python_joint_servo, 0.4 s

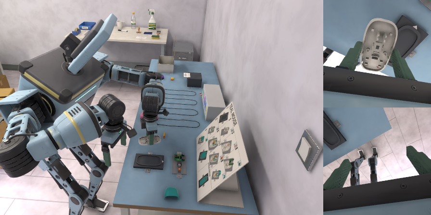R joints 135 51 -88 109 -74 101 -120, 464 -249 1051, 0 0 -100, 0 -100 0, 110. L joints 110 14 -80 92 83 -100 110, 494 21 918, -1 2 -100, 56 -83 -2, 58. Torso joints 391. Base. Camera 835 -833 1699, -27 80 -54, 94 34 3
right.servo_j([2.360, 0.896, -1.529, 1.907, -1.300, 1.767, -2.100])
right.gripper.move(0.110)
left.servo_j([1.928, 0.251, -1.391, 1.601, 1.453, -1.738, 1.927])
left.gripper.move(0.058)
torso.move(0.391)
base.move(0.000, 0.000, 0.000)

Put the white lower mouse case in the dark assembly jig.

left.servo_j([1.934, 0.164, -1.393, 1.519, 1.444, -1.735, 1.849])
left.gripper.move(0.055)
